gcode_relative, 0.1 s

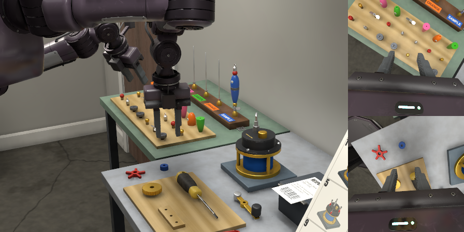R 355 -282 125, -1 1 -100, 76 -65 -1, 38. L 540 13 163, 52 0 -85, 4 -100 3, 49. Base. Camera -629 -1207 693, 69 63 -36, 67 -75 -4

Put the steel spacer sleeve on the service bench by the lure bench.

T1 G91 G1 X13.2 Y-14.9 Z12.7 A0.0 B0.2 C1.6 S31.8
